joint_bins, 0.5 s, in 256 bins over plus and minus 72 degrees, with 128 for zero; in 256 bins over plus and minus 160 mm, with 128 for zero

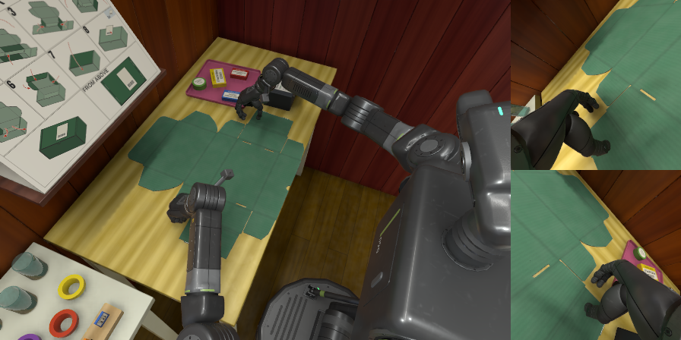R joints 46 49 -26 61 60 -68 -20, 560 -494 28, -14 -6 -99, 97 19 -15, 40, tips 15 20 124, 24 74 125, 6 74 125, -10 40 66, -21 39 59. L joints 61 8 -69 81 30 -82 54, 536 -33 31, -10 5 -99, -98 15 10, 65, tips 15 -7 124, 24 -87 125, 6 -87 125, -10 -40 66, -22 -39 60. Torso joints 288. Base. Camera 227 277 852, 21 -54 -81, -91 -41 4

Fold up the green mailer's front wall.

126 127 128 126 128 131 127 105 128 128 128 128 128 128 128 128 128 128 128 128 128 128 128 126 127 127 125 126 131 128 175 128 128 128 128 128 128 128 128 128 128 128 128 128 128 128 128 128 128 128
